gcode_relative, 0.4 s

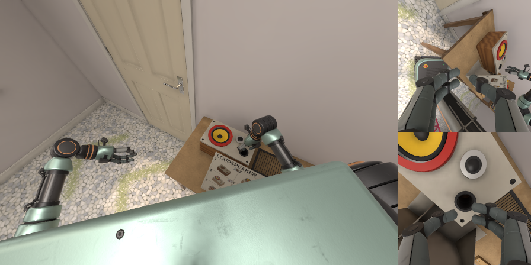R 358 -337 985, 0 0 -100, 14 -99 0, 24, tips 0 -21 134, 12 20 135, -12 20 135. L 415 254 1058, 5 -67 -74, 14 -73 66, 17, tips 0 17 145, 12 -16 147, -12 -17 147. Base. Camera 118 -14 1670, 50 -11 -86, -21 -98 0

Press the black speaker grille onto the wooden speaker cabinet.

T1 G91 G1 X0.0 Y0.0 Z0.0 A0.0 B0.0 C0.0 S126.1
T1 M100 (thumb) 0.0 -58.6 -12.3
T1 M100 (index) 0.0 61.3 -12.1
T1 M100 (middle) 0.0 61.0 -12.3
T2 G91 G1 X0.0 Y0.0 Z0.0 A0.0 B0.0 C0.0 S16.3
